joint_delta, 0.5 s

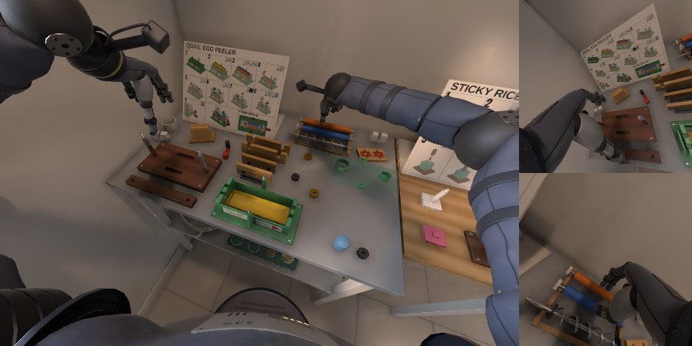R joints 90 22 -102 65 52 -59 72, 754 -163 101, 13 -4 -99, 96 -25 13, 32, tips 15 23 124, 23 70 125, 7 70 125, -10 40 66, -22 39 59. L joints 98 66 -70 126 74 -96 65, 471 271 282, 0 0 -100, -99 -17 0, 96, tips 15 12 123, 24 -105 124, 6 -106 125, -10 -40 66, -21 -39 60. Torso joints 688. Base. Head 6 52. Camera 125 8 542, 61 7 -79, 11 -99 0

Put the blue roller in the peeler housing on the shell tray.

R476487499473484522505500t500500500r500500500l500500500 L499500499499499501499500t500500500i500500500m500500500r500500500l500500500 B500500500
